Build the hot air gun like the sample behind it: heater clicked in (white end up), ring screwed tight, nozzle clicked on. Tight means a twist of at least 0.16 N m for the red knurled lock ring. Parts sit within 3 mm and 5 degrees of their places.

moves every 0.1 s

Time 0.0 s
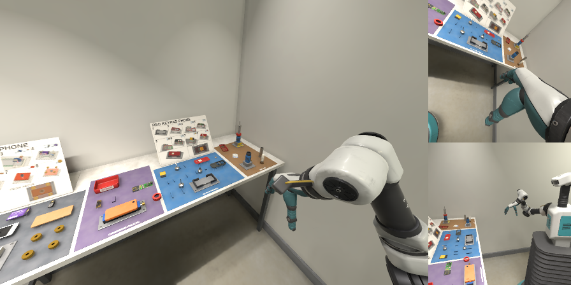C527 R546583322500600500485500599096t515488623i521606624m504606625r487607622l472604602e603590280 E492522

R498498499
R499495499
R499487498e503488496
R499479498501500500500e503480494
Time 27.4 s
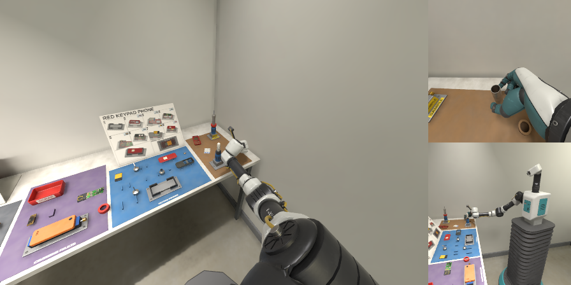C536 R538644440474572564593500537025t515519624i515575625m506544574r490540566l479539559e543610320 E457535

Rt500504500i500496500
hold
Rt500504500
Rt500503500i500496500
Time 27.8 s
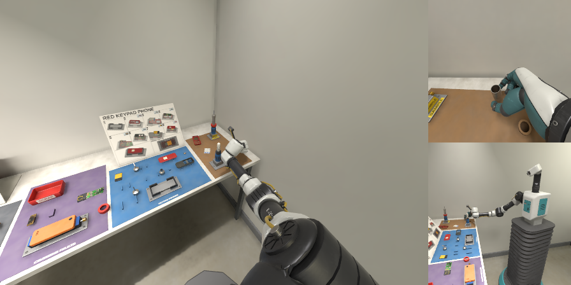C536 R538644440474572564593500537020t515523624i515571625m506544574r490540566l479539559e544610320 E457535

Rt500503500
Rt500503500i500497500
Rt500503500i500496500
Rt500503500
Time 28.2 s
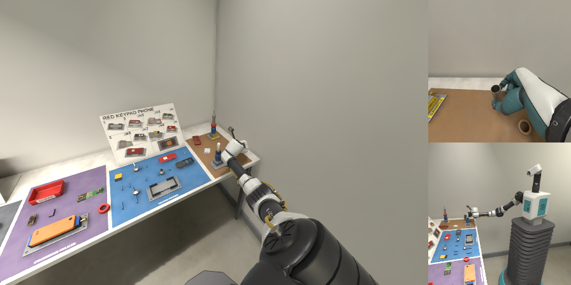C536 R538644440474572564593500537014t515526624i515567625m506544574r490540566l479539559e544610320 E457535

Rt500503500i500496500
Rt500498500i500496500
Ri500496500
Ri500496500
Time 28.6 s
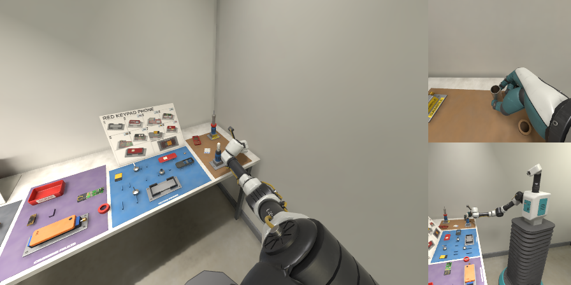C536 R538644440474572564593500537013t515525624i516563625m506544574r490540566l479539559e544610320 E457535

Ri500498500
Rt500506499i500495499m500500499
Rt501512498i502490497m500500497r500500497l500500498
Rt501516496i502486495
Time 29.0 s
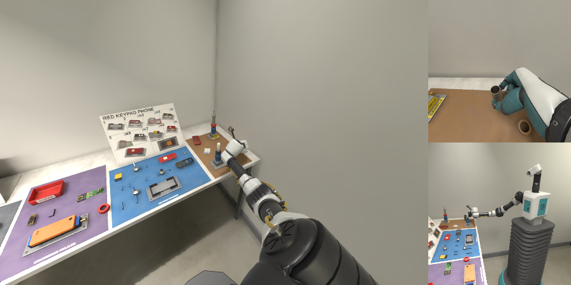C536 R538644440474572564593500537010t515527624i516561625m506544572r490540564l479539558e544610320 E457535

R499496499m500500497r500500497l501500497
R499487498t501515496i502485495m500500497r500500497
R498476496m500500497r500500497l501500498
R494466490t502515496m500500497r500500497l500500498
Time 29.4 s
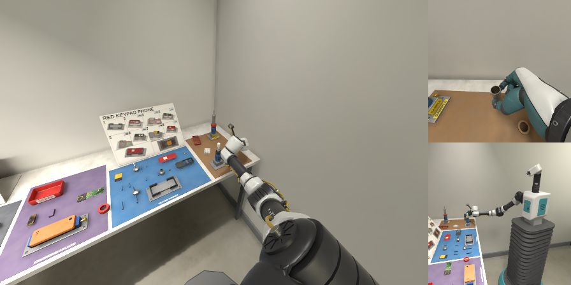C536 R538637439475572564593500537010t515528624i515561625m506544569r490540561l479539555e545609320 E457535

R489460482m500500497r500500497l500500498
R484457477
R482457475m500500497r500501497l500501498
R480457473
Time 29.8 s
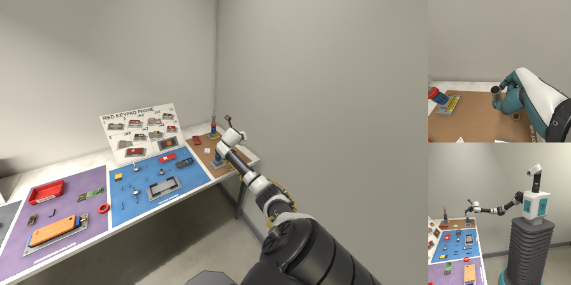C536 R531620429475572565593500537010t515528624i516561625m506544566r491541558l479540553e552609318 E457535

R479458471m500500497l500501498
R478462470
R477464468m500501498r499501499l500501499
R474469465
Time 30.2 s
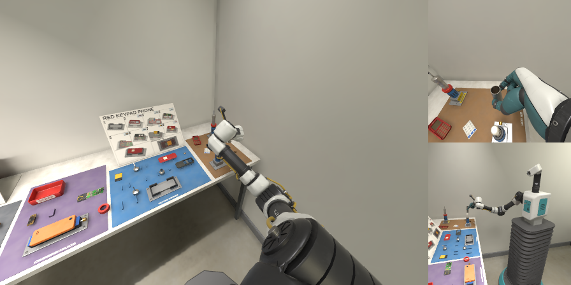C536 R523606418475572565593500537010t515528624i515561625m507544563r490541557l479541551e552609318 E457535

R473476464
R477486469r500502499
R482494475
R488500483
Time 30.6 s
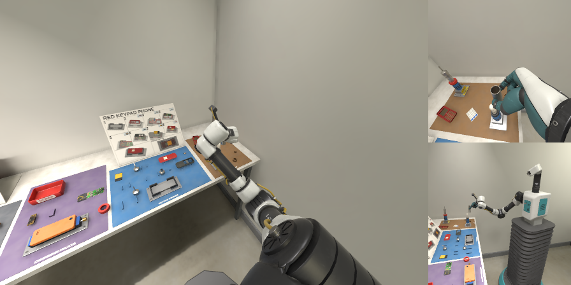C536 R513600405474572564593500537010t515528624i515561625m507545563r490543556l478542551e543614316 E457535

R492501489
R496501494
hold
hold
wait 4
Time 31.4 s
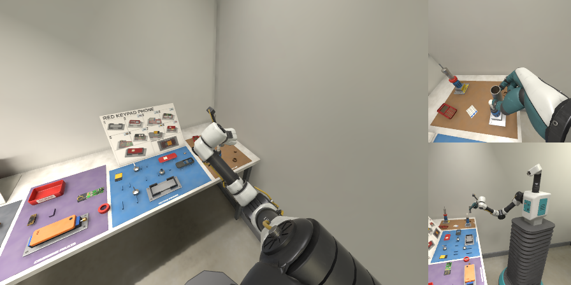C536 R511601403474572564593500537010t515528624i515561625m507545563r490543556l478542551e541616314 E457535

R498498502
R497498505
R495498509499500501500
R494499512
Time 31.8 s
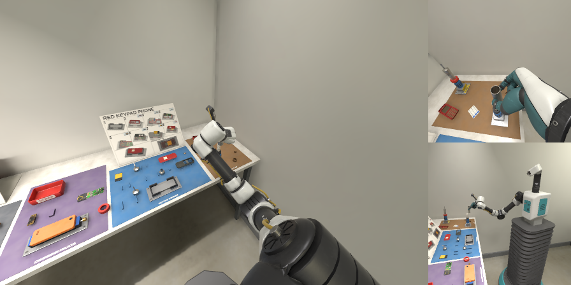C536 R510601406474573564593501537010t515528624i515561625m507545563r490543556l478542551e538616315 E457535

R495500512
R496500510
R497499506500500501500
R498500503
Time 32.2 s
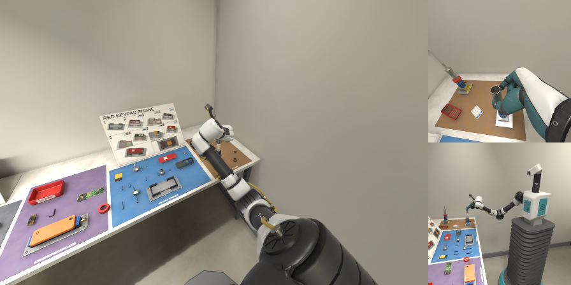C536 R509602410473573563593502537010t515528624i515561625m507545563r490543556l478542551e535614317 E457535

R500501500
R500501499
R500502498
R500504498
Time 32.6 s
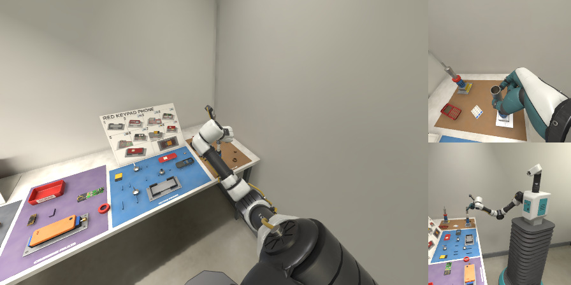C536 R509604411473573563593502537010t515528624i515561625m507545563r490543556l478542551e535615317 E457535

R500505498
R499505499
hold
R500500498
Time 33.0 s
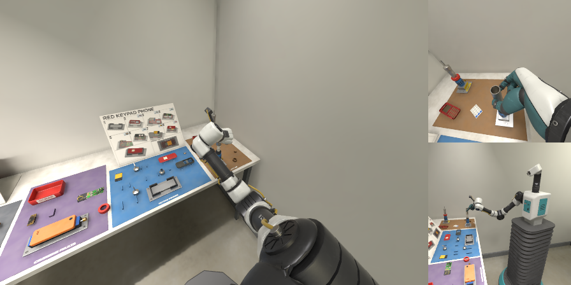C536 R508606411473573563593502537010t515528624i515561625m507545563r490543556l478542551e535616315 E457535

hold
hold
hold
R500506499
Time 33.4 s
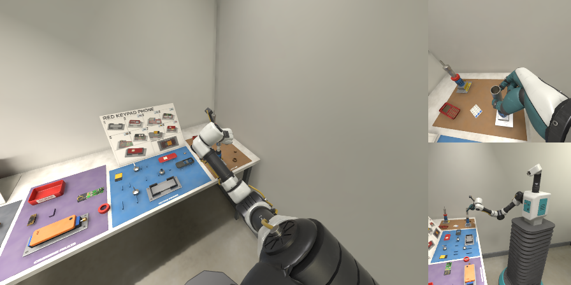C536 R508606411473572563593502537010t515528624i515561625m507545563r490543556l478542551e535616315 E457535

R500515499
R500520498
R500518498t503516496i502486496
R500515499
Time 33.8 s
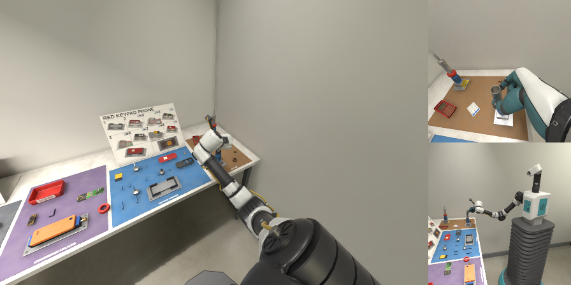C536 R509615411473573563593502537010t516528624i515561625m507545563r490543556l478542551e537618312 E457535

R500511499
hold
R499501498
hold
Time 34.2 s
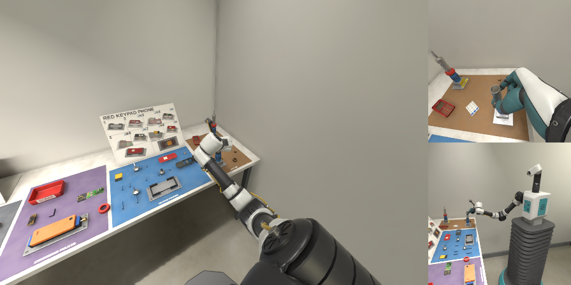C536 R508618411473573563593502537010t516529624i515562626m507545563r490543556l478542551e537619311 E457535

hold
R500498499t501511497i502488496
Rt500504499i500496499
Rt500499500i500501500
Rt500497500i500503500
Rt500495500i499505500
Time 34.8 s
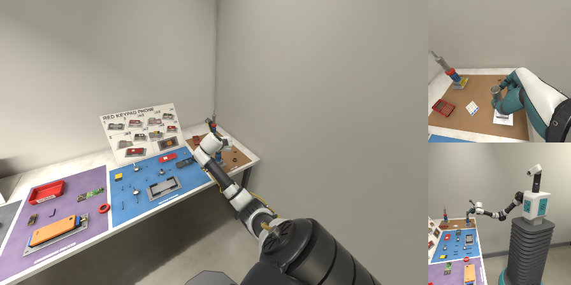C536 R508618411473573563593502537013t516526624i515563626m507545563r490543556l478542551e537619311 E457535

Rt500483500i500519499m500499505r500498504l500499501
Rt499484500i500519499m500499504l501498505
Rt499490500i500513500m500499508r500498507l500499504
Ri500504500m500499507r500500504l500499503
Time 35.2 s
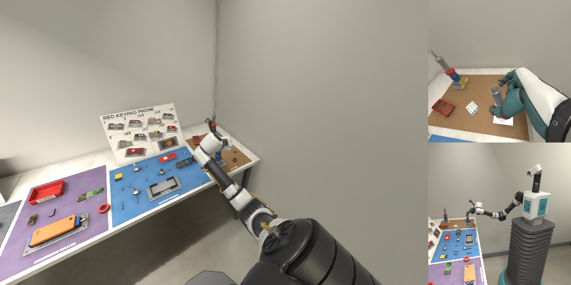C536 R508618411473573563593502537037t515511624i515582625m507544567r490541560l479540555e537619311 E457535

Rm500500506r500500502l500500502
Rr500500502
Rm500500502l500500502
R500498496500499500500r500500502
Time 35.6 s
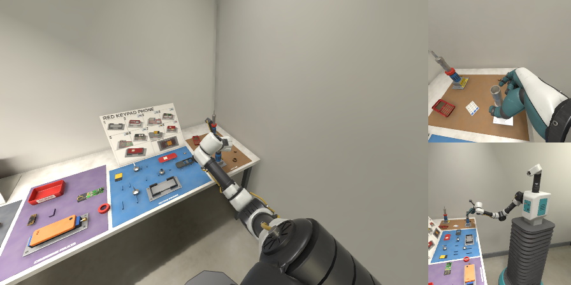C536 R508618411473573563593502537037t515511624i515582625m507543574r490541564l478540557e537619311 E457535

R500499485500494500500r500500502l500500502
R498500473500487500500
R488502465500482499500r500499501l501500501
R474504462500478499500r500499501
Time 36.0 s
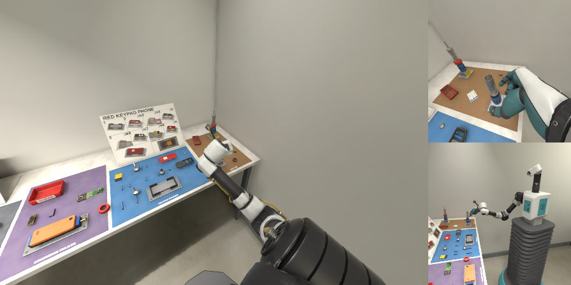C536 R504619399461573556583501555037t515511624i515582625m507543574r490540566l478540559e547621305 E457535

R462507464500476500500l501499501
R457507470500476500500
R454508473500476500500
R452508476500475500500
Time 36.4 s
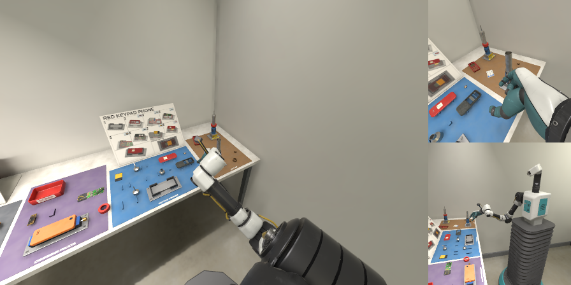C536 R486623386444573539559501581037t515511624i515582625m507543574r490540566l479539560e545628295 E457535

R452508478500475500500
R451507479500476500500
R451507479500476500500
R450507480500476500500
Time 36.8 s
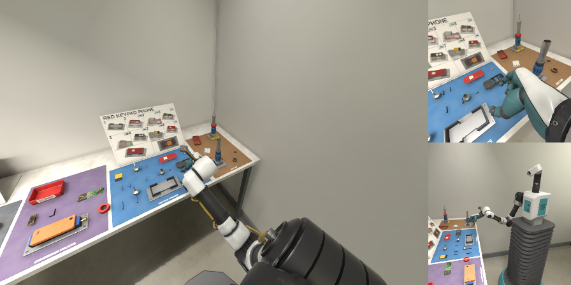C536 R464627376434573517526501596037t515511624i515582625m507543574r490540566l479539560e533632288 E457535

R450508481500475500500
R450508482501475500500
R450507483500476500500
R449507482500476500500
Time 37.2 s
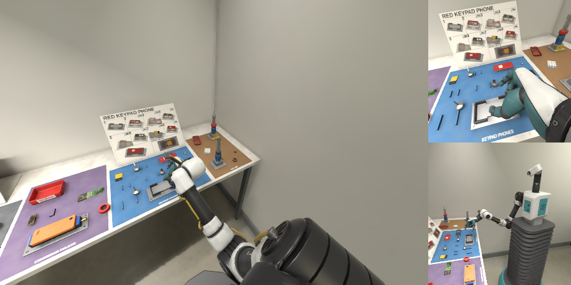C536 R442630368432573493490500600037t515511624i515582625m507543574r490540566l479539560e520632286 E457535

R449507482500476500500
R449507482500476500500
R449507482500476500500
R449508481500476499500
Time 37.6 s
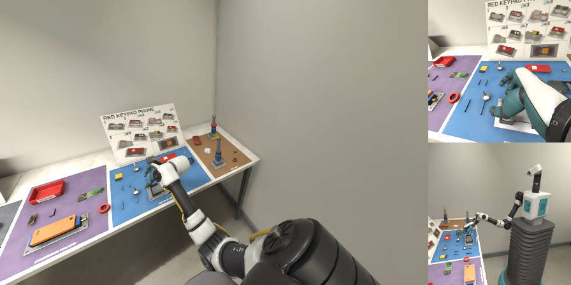C536 R420634359439574470456500590037t515511624i515582625m507543574r490540566l479539560e505628288 E457535

R450508481500476499500
R449507480501476500500
R450507480501476500500
R452507480500477499500
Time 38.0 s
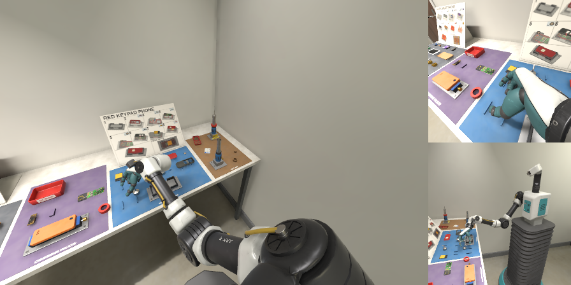C536 R402638351452574453430500571037t515511624i515582625m507543574r490540566l479539560e490619294 E457535

R460505482500481499500
R470504485500486500500
R481503489500491500500
R489501493500494500500
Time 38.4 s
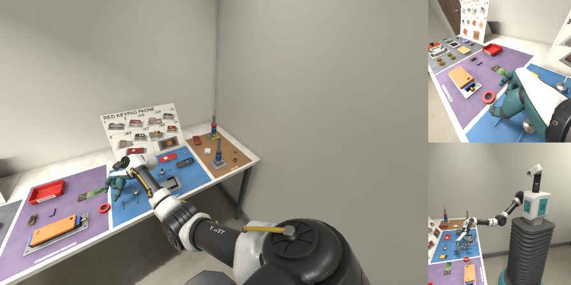C536 R389640344464574443416500553037t515511624i515582625m507543574r490540566l479539560e480607299 E457535

R494499497
hold
hold
hold
hold
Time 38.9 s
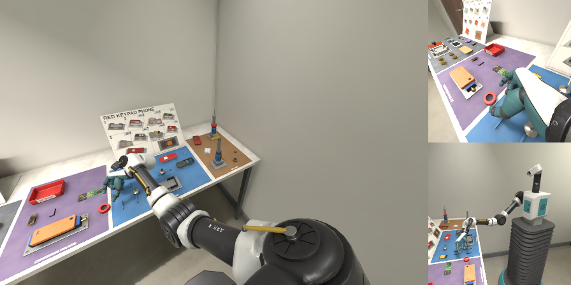C536 R387640344466574442414500551037t515511624i515582625m507543574r490540566l479539560e478605300 E457535

R495509493501500500500
R489520488
R487523485
R490519486
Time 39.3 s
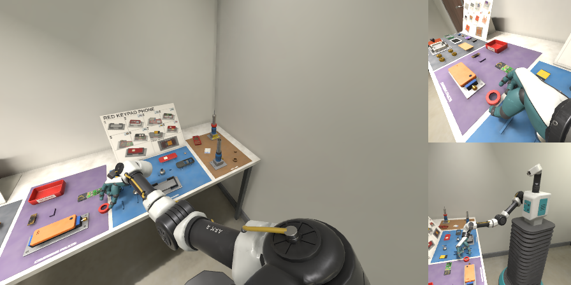C536 R383647340466574443414500551037t515511624i515582625m507543574r490540566l479539560e476604299 E457535

R494515488
R497510492
R498504496
hold
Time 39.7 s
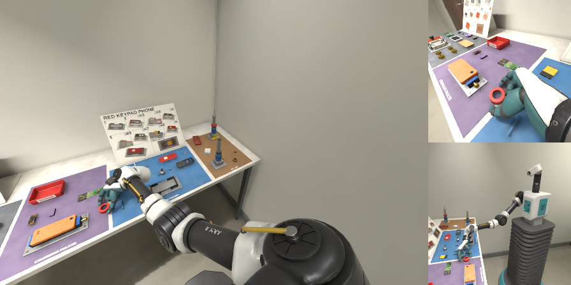C536 R381653337466574443414500551037t515511624i515582625m507543574r490540566l479539560e475604297 E457535

R500498498
hold
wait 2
Rt500505500i500495500
hold
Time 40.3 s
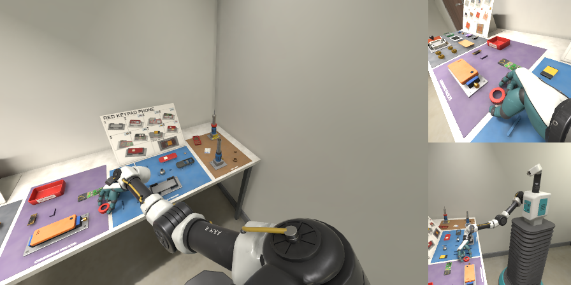C536 R381653337466574443414500551036t515512624i515581625m507543574r490540566l479539560e475604297 E457535

Ri500495500
Rt500504500i500495500
Rt500504500i500495500
Ri500495500
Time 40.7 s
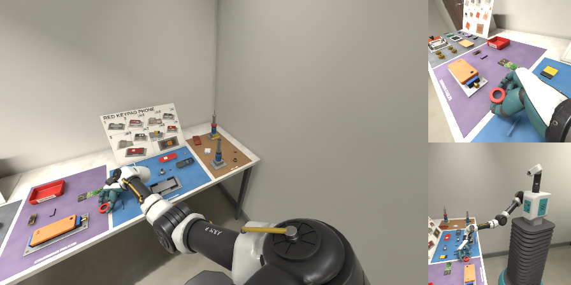C536 R381653337466574443414500551026t515518624i515574625m507543574r490540566l479539560e475604297 E457535

Rt500504500i500495500
Rt500504500i500498500
Rt500505499i501495499
Rt501512497i502487497m500500497r500500498l500501498
Rt501520495i502479494r500500497l501500497
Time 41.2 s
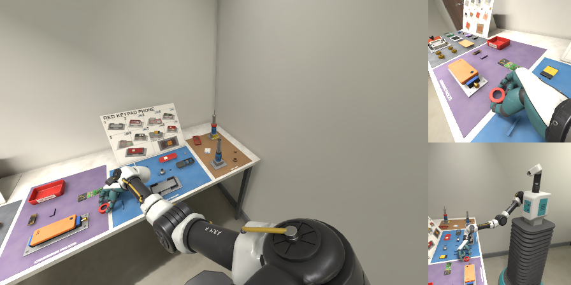C536 R381653337466574443414500551023t515520624i515572625m507543574r490540566l479539559e475604297 E457535

Rt501521495i502479494m500500497
R504493501i503479494m500500497r500500497l501500497
R511482505501502500500t502521495m500500497r500500497
R521474511501504500500m500500497r500500497l500500498
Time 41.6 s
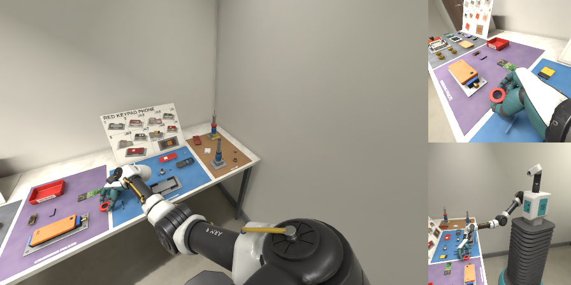C536 R383650338465575444415500552022t515520624i515571625m507543569r490540562l479539556e477607296 E457535

R532471516500504500500m500500497r500500497l500500498
R539470520500505500500
R541471522500505500500m500500497r500501497l500501498
R542474522499505499500
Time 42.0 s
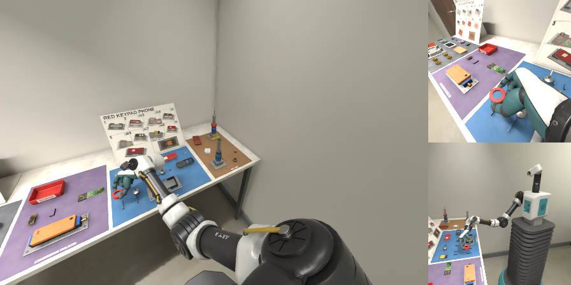C536 R399638347461575447419499559022t515521624i516571625m507543566r491540559l479539553e487615297 E457535

R542475523499505500500
R543476523500505500500m500501498r499501499l500501499
R544477523500505500500
R545477523500505500500
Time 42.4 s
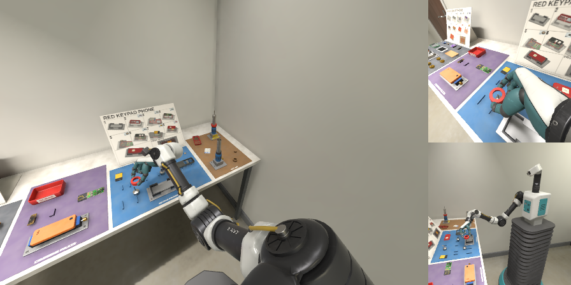C536 R417628358457575450424500565022t515521624i516571625m507544564r490541557l479541552e501618304 E457535

R544479523500505500500m500501499r500501499l500501499
R544479524500506500500
R544480524499506500500
R545480524500505500500t503521495r500501499
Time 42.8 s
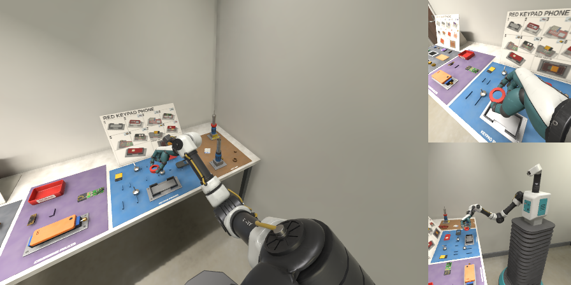C536 R434621367453575453429500571023t515521624i516571625m507545563r490542556l478542551e519617313 E457535

R545482524500505500500
R546482524500505500500
R546483524500505500500
R545484524500506500500
